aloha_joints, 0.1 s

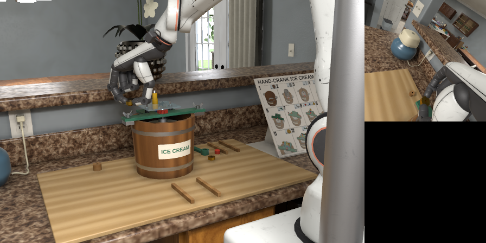R joints -12 5 106 21 38 -55, 631 213 235, 7 6 -100, 80 60 9, 8, tips 25 45 154, 25 84 157, 9 64 89, -14 60 80, -31 59 72. Torso joints 572. Base. Camera -346 516 430, 88 -42 -24, -44 -90 -3
[-0.216, 0.095, 1.848, 0.368, 0.669, -0.964, 0.06, 0.025, 0.045, 0.154, 0.025, 0.084, 0.157, 0.009, 0.064, 0.089, -0.014, 0.060, 0.080, -0.031, 0.059, 0.072, 0.572, 0.000, 0.000, 0.000]

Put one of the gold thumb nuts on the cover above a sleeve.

[-0.140, 0.176, 1.726, 0.414, 0.866, -1.260, 0.00, 0.025, 0.052, 0.152, 0.027, 0.078, 0.154, 0.009, 0.064, 0.089, -0.014, 0.061, 0.079, -0.031, 0.059, 0.072, 0.572, 0.000, 0.000, 0.000]
